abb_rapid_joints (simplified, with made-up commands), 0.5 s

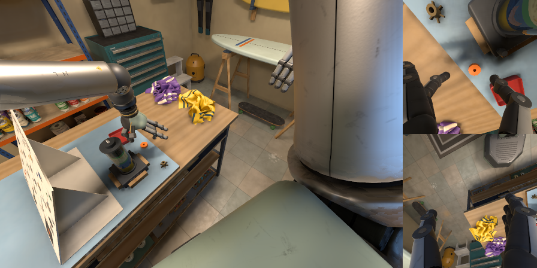R joints 150 -10 98 108 70 56 76, 347 -503 362, 0 0 -100, 0 100 0, 126, tips 0 -75 145, 23 74 147, 0 74 147, -23 74 147. L joints 115 -5 -129 72 -55 34 60, 605 -24 91, 3 -2 -100, 33 94 -1, 77, tips 0 49 145, 23 -101 131, 0 -46 146, -23 -102 129. Torso joints 725. Base. Camera 124 -41 579, 57 -33 -75, -50 -87 0
T_ROB_R: MoveAbsJ [149.9,-10.0,98.4,108.0,69.7,56.3,75.7], v10, fine, tool0;
T_ROB_R: g_MoveTo 126.1;
T_ROB_R: Set_thumb [0.0,-75.3,145.1];
T_ROB_R: Set_index [23.0,73.6,146.7];
T_ROB_R: Set_middle [0.0,73.6,146.7];
T_ROB_R: Set_ring [-23.0,73.6,146.7];
T_ROB_L: MoveAbsJ [114.9,-4.6,-129.3,72.4,-55.1,33.9,60.3], v10, fine, tool0;
T_ROB_L: g_MoveTo 77.2;
T_ROB_L: Set_thumb [0.0,48.5,145.0];
T_ROB_L: Set_index [23.0,-100.6,131.1];
T_ROB_L: Set_middle [0.0,-46.4,146.4];
T_ROB_L: Set_ring [-23.0,-102.4,129.2];
Set_torso [724.7];
Set_base [0.0,0.0,0.0];

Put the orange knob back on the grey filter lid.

T_ROB_R: MoveAbsJ [149.9,-9.9,98.4,108.0,69.7,56.4,75.7], v10, fine, tool0;
T_ROB_L: MoveAbsJ [112.7,-4.8,-129.3,67.3,-58.3,35.6,54.5], v50, fine, tool0;
T_ROB_L: g_MoveTo 77.4;
T_ROB_L: Set_thumb [0.0,48.8,145.0];
T_ROB_L: Set_index [23.0,-103.6,128.0];
T_ROB_L: Set_middle [0.0,-46.7,146.4];
T_ROB_L: Set_ring [-23.0,-102.7,128.9];
